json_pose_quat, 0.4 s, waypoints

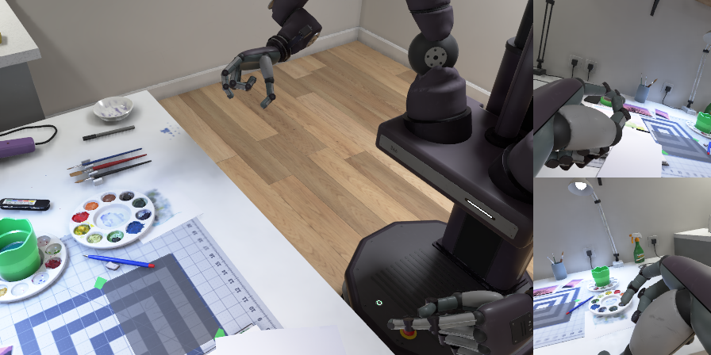R 509 -326 179, 57 57 -59, 82 -47 33, 41, tips 15 2 135, 15 80 134, 6 35 80, -9 32 70, -22 32 63. L 590 277 154, 44 -77 -47, -89 -30 -33, 0, tips 35 -89 106, 29 -118 140, 5 -31 67, -9 -29 61, -21 -30 56. Camera 1013 515 762, -43 -64 -64, -83 55 1
{"right": {"position": [0.509, -0.326, 0.179], "rotation": [0.084, -0.734, -0.508, -0.444], "gripper": 0.041, "thumb": [0.015, 0.002, 0.135], "index": [0.015, 0.080, 0.134], "middle": [0.006, 0.035, 0.080], "ring": [-0.009, 0.032, 0.070], "little": [-0.022, 0.032, 0.063]}, "left": {"position": [0.590, 0.277, 0.154], "rotation": [0.169, 0.643, -0.566, 0.487], "gripper": 0.000, "thumb": [0.035, -0.089, 0.106], "index": [0.029, -0.118, 0.140], "middle": [0.005, -0.031, 0.067], "ring": [-0.009, -0.029, 0.061], "little": [-0.021, -0.030, 0.056]}}

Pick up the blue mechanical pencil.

{"right": {"position": [0.593, -0.308, 0.168], "rotation": [0.025, -0.685, -0.634, -0.359], "gripper": 0.013, "thumb": [0.016, 0.021, 0.122], "index": [0.016, 0.060, 0.123]}, "left": {"rotation": [0.169, 0.642, -0.566, 0.488], "index": [0.030, -0.118, 0.140], "middle": [0.005, -0.031, 0.068], "ring": [-0.009, -0.029, 0.062], "little": [-0.021, -0.030, 0.057]}}
